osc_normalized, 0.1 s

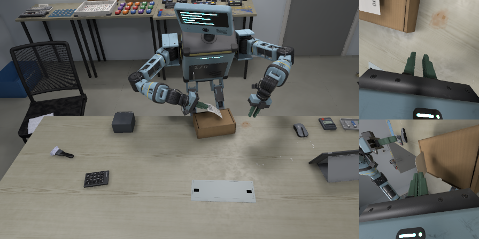R 548 -75 180, -7 88 -47, 4 -47 -88, 0. L 628 174 160, 1 -30 -95, -6 95 -30, 18. Base. Camera 1760 -235 1169, -75 0 -66, 6 100 -6

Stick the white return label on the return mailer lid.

[0.006, -0.001, 0.000, 0.000, 0.000, 0.000, 1.00, 0.000, 0.000, 0.000, 0.000, 0.000, 0.000, 0.67, 0.000, 0.000, 0.000]
